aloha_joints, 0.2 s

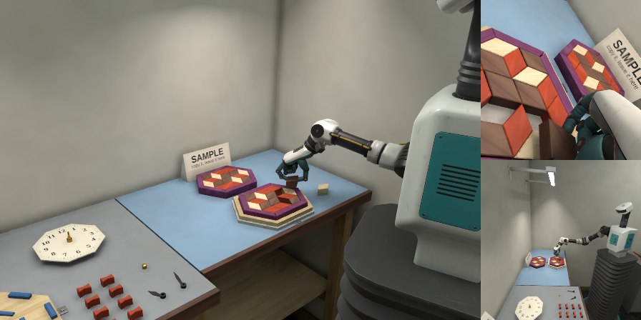R joints 14 46 82 60 -65 -25, 486 -487 73, 0 0 -100, 96 30 0, 19, tips 17 23 106, 17 70 108, 7 45 63, -10 42 56, -22 42 51. Torso joints 446. Base. Camera -6 782 730, 44 -80 -39, -87 -49 2
[0.243, 0.801, 1.439, 1.039, -1.128, -0.435, 0.20, 0.017, 0.023, 0.106, 0.017, 0.070, 0.108, 0.007, 0.045, 0.063, -0.010, 0.042, 0.056, -0.022, 0.042, 0.051, 0.446, 0.000, 0.000, 0.000]

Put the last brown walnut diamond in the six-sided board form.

[0.409, 0.707, 1.285, 1.085, -1.281, -0.775, 0.04, 0.017, 0.028, 0.105, 0.018, 0.062, 0.105, 0.007, 0.045, 0.063, -0.011, 0.042, 0.056, -0.022, 0.042, 0.050, 0.446, 0.000, 0.000, 0.000]
